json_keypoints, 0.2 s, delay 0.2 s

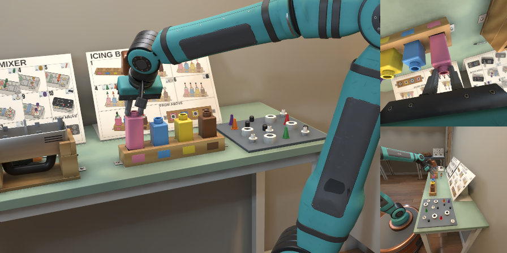R 548 99 146, 57 -18 -80, 39 92 8, 25. Camera -494 848 506, 70 -64 -31, -68 -73 -4
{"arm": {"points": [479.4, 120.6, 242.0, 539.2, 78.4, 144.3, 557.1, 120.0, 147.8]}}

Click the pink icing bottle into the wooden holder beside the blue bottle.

{"arm": {"points": [475.1, 131.2, 232.5, 541.7, 95.6, 138.7, 549.7, 114.5, 139.5]}}
